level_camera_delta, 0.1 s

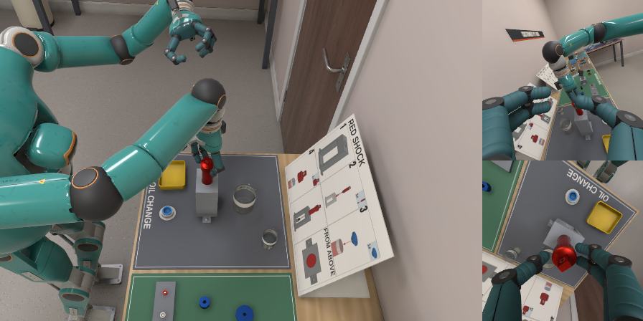R -31 766 587, -1 100 0, -57 0 82, 38, tips 0 -28 145, 12 27 146, -12 27 146. L -80 576 773, 23 13 -97, -89 43 -15, 31, tips 0 25 130, 12 -24 130, -12 -24 130. Base. Camera 972, 6 78 62, 100 -7 0

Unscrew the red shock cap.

R499500500500549500485t500511500i500489500m500488500 L500500500500500500501t500500500i500500499m500500499 B500500500
